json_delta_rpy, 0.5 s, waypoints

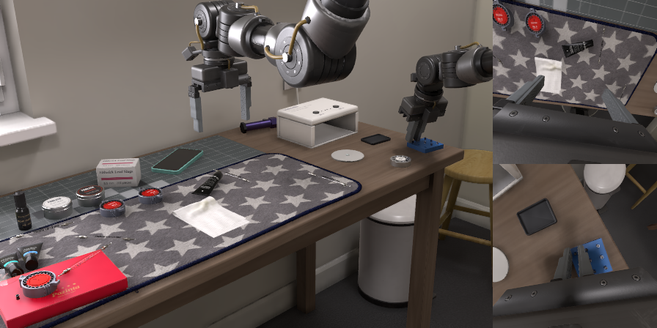R 535 -347 28, 33 -9 -94, -27 -96 0, 13. L 595 218 183, 0 0 -100, 0 -100 0, 110. Camera -391 874 546, 75 -55 -37, -60 -80 -4

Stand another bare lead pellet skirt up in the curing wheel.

{"right": {"position": {"x": -0.1, "y": 0.8, "z": 10.0}, "grip": 0.05}, "left": {"position": {"x": 0.0, "y": 0.0, "z": -0.1}}}
